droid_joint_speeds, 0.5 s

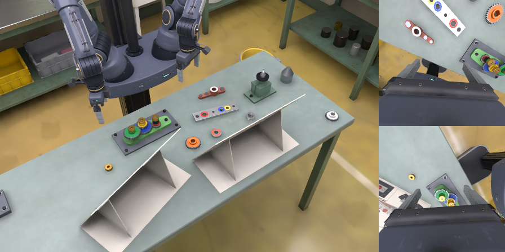R joints -50 8 -67 120 -16 52 113, 333 -316 1041, 0 0 -100, -87 50 0, 110. L joints 1 21 35 120 -33 59 -103, 333 92 1042, -1 0 -100, 38 -92 0, 110. Torso joints 580. Base. Camera 1388 -551 2091, -56 34 -75, 54 84 -3

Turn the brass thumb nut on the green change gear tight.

done
